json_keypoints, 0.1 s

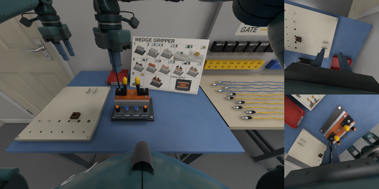R 430 93 1079, -4 4 -100, -58 -82 -1, 4. L 581 359 1068, 0 1 -100, 100 1 0, 43. Base. Head 0 43. Camera 112 0 1245, 73 0 -68, 0 -100 0
{"right": {"points": [434.5, 88.8, 1198.4, 436.7, 102.9, 1078.7, 422.8, 83.2, 1078.5]}, "left": {"points": [581.1, 358.7, 1188.4, 613.2, 359.5, 1068.5, 549.8, 359.2, 1068.3]}, "base": [0.0, 0.0, 0.000], "head": [0.001, 0.751]}

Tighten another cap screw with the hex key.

{"right": {"points": [436.1, 94.7, 1198.4, 431.3, 106.2, 1078.7, 428.5, 86.4, 1078.5]}, "left": {"points": [580.9, 359.2, 1188.2, 613.1, 359.8, 1068.4, 549.7, 359.5, 1068.1]}, "base": [-0.1, 0.0, 0.000]}
